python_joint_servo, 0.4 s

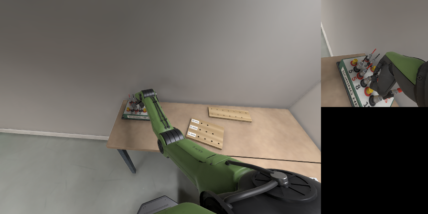R joints 41 -7 53 -51 -9, 717 -63 121, 11 1 -99, 97 20 11, 0, tips 18 35 106, 19 53 108, 7 45 66, -10 41 59. Torso joints 823. Base. Head -17 49. Camera 125 -23 755, 63 -20 -75, -30 -96 0
arm.servo_j([0.718, -0.130, 0.925, -0.898, -0.162])
arm.gripper.move(0.000)
arm.move_thumb(0.018, 0.035, 0.106)
arm.move_index(0.019, 0.053, 0.108)
arm.move_middle(0.007, 0.045, 0.066)
arm.move_ring(-0.010, 0.041, 0.059)
torso.move(0.823)
base.move(0.000, 0.000, 0.000)
head.move(-0.300, 0.850)

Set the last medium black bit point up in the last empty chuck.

arm.gripper.move(0.013)
arm.move_thumb(0.017, 0.026, 0.106)
arm.move_index(0.018, 0.067, 0.108)
arm.move_middle(0.007, 0.044, 0.069)
arm.move_ring(-0.010, 0.041, 0.062)
head.move(-0.297, 0.850)
